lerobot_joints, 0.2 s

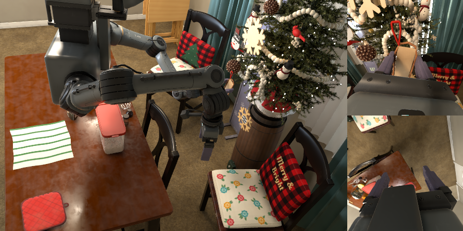R joints -31 144 33 87 -80 44 122, 506 -382 594, 0 0 -100, 0 -100 0, 94. L joints 63 31 -103 80 67 -61 -145, 714 239 396, 94 34 0, 33 -91 -26, 55. Torso joints 643. Base. Camera 300 -1162 1467, 8 73 -68, 99 0 11
{"right_j1.pos": -31.4, "right_j2.pos": 143.9, "right_j3.pos": 32.9, "right_j4.pos": 87.1, "right_j5.pos": -79.6, "right_j6.pos": 44.2, "right_j7.pos": 121.6, "right_grip.pos": 100, "left_j1.pos": 63.2, "left_j2.pos": 30.9, "left_j3.pos": -103.1, "left_j4.pos": 80.1, "left_j5.pos": 66.6, "left_j6.pos": -60.9, "left_j7.pos": -144.7, "left_grip.pos": 59, "t1.pos": 642.5, "forward.pos": 0.0, "left.pos": 0.0, "turn_left.pos": 0.0}

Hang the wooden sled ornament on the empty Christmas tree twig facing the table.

{"right_j1.pos": -31.4, "right_j2.pos": 143.9, "right_j3.pos": 32.8, "right_j4.pos": 87.1, "right_j5.pos": -79.6, "right_j6.pos": 44.2, "right_j7.pos": 121.6, "right_grip.pos": 100, "left_j1.pos": 62.4, "left_j2.pos": 31.6, "left_j3.pos": -98.0, "left_j4.pos": 75.0, "left_j5.pos": 55.3, "left_j6.pos": -56.4, "left_j7.pos": -136.3, "left_grip.pos": 51, "t1.pos": 642.5, "forward.pos": -0.2, "left.pos": -0.1, "turn_left.pos": 0.0}
